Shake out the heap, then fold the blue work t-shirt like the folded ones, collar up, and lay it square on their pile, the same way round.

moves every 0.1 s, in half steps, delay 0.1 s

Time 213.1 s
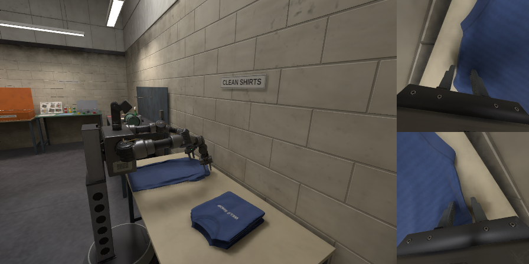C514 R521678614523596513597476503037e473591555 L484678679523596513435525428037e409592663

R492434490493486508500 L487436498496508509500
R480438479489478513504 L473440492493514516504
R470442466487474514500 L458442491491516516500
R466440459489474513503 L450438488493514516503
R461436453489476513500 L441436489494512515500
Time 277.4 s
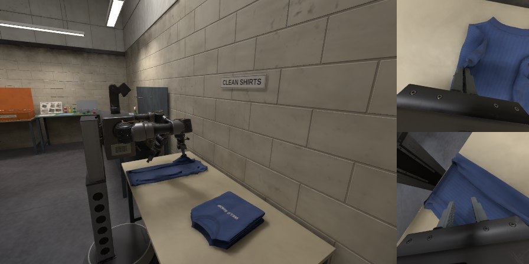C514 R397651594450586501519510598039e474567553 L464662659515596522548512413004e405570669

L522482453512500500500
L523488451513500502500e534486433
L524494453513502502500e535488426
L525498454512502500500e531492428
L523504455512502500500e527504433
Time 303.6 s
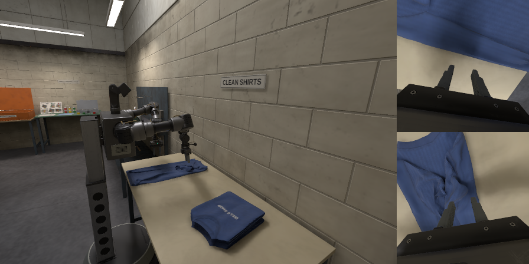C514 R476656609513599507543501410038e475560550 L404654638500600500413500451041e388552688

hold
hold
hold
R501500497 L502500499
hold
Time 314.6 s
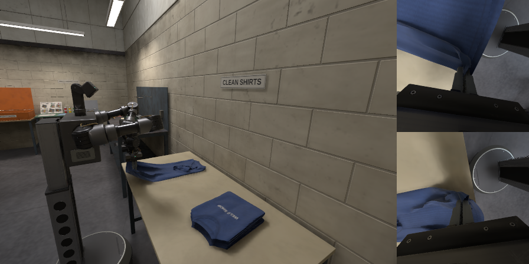C514 R382652555500600500413500451003e429557526 L355652603500600500413500450004e350550654

R504434500 L504434500
R504436498 L504436500
R504436500 L504434500
R507438501 L505436502e471438498
R507436501 L505436502e469438497
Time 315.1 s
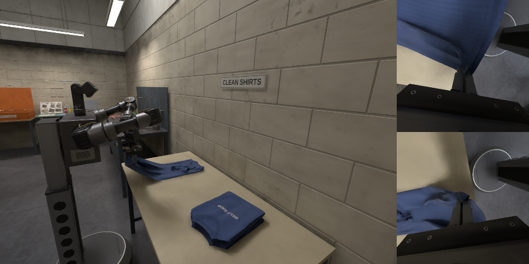C514 R383637555500600500413500451003e428543521 L356637603501600500413500450004e344535654

R507436501 L505436502e467442498
R504436500 L504436500e465448499
R504440500 L503440501e468454499
R503462501 L503462501e478472498
R501482502
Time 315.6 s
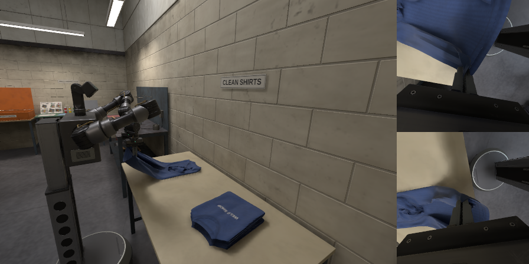C514 R384622555500600500413500451003e426531515 L357622603501600500413500450004e336523654

hold
hold
hold
hold
R499500498 L499498498
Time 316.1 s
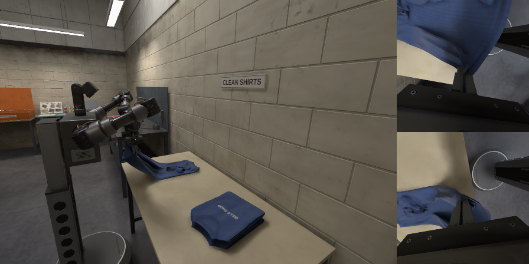C514 R384621555500600500413500451003e426531515 L357621603500600500413500450004e336523654

hold
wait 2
R500500500
hold
R499490498 L499490498
R500470496 L499472498
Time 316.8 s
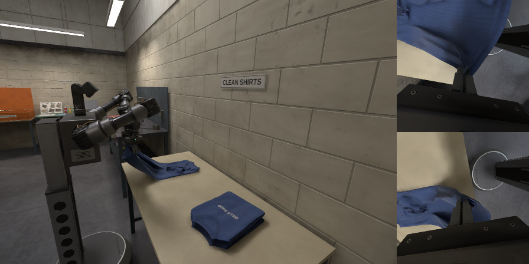C514 R384621555500600500413500451003e426531515 L357621603500600500413500450004e336522653

R501452493 L500452496
R501444493 L499444494
R499454494 L499452494
R501474497
L502492499
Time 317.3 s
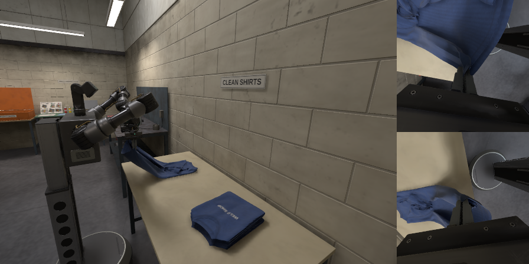C514 R384610553500600500413500451003e424524509 L357610602500600500413500450004e330515652

hold
R500500500
hold
hold
hold
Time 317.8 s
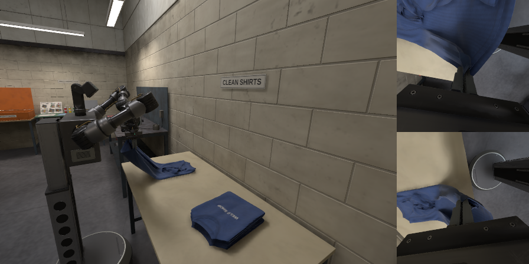C514 R385610554500600500413500451003e424524509 L357610602500600500413500450004e330515652

hold
hold
hold
hold
B502500500
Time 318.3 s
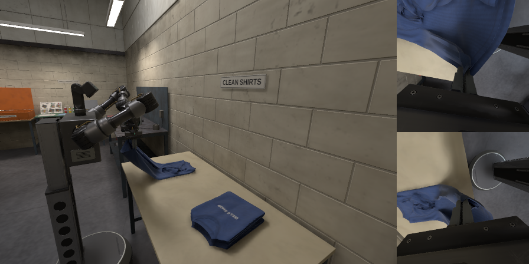C514 R385610554500600500413500451003e424524509 L357610602500600500413500450004e330515652

B511500500
B525500500
B539500500
B550500500
B558500500
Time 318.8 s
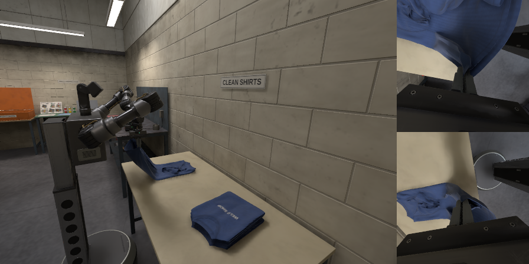C514 R397610561500600500413500451003e437524517 L370610609501600500413501450004e343515660

R504502503 B562500500
B562500500
B558500500
B550500500
B539500500
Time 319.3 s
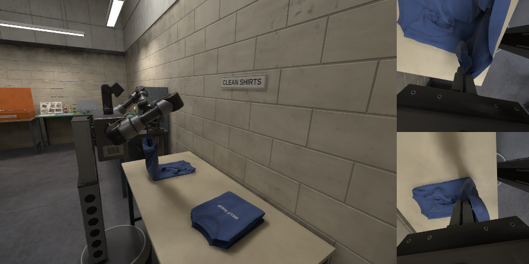C514 R424611577500600500413500451003e463524532 L397611625500600500413500450004e369515675

B525500500
hold
L490496494
hold
hold
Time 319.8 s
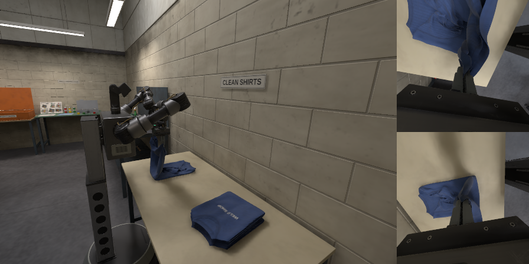C514 R428610580500600500413500451003e469524536 L401610628500600500413500450004e375515679

hold
hold
hold
hold
hold
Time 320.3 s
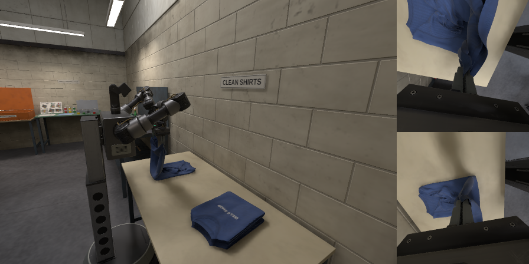C514 R429610580500600500413500451003e469524536 L402610628500600500413500450004e375515679

hold
hold
hold
hold
hold
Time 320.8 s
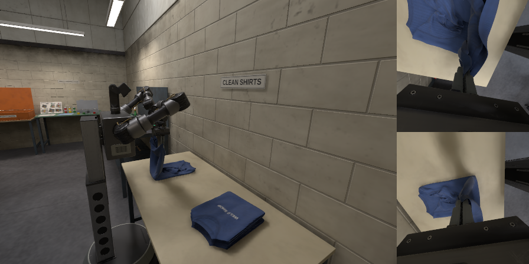C514 R429610580500600500413500451003e469524536 L402610628500600500413500450004e375515679

hold
hold
hold
hold
hold
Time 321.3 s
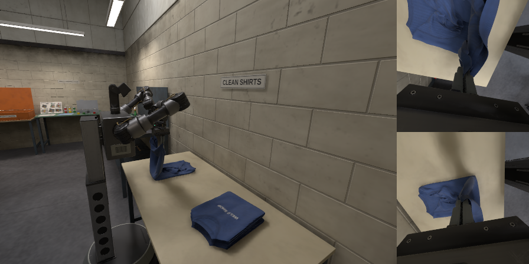C514 R429610580500600500413500451003e469524536 L401610628500600500413500450004e375515679

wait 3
R500496500
R503478496e490472482 L502496499
R508458493e479450466 L505492502
R516448491e480448456 L513492507
R524454494 L522496511
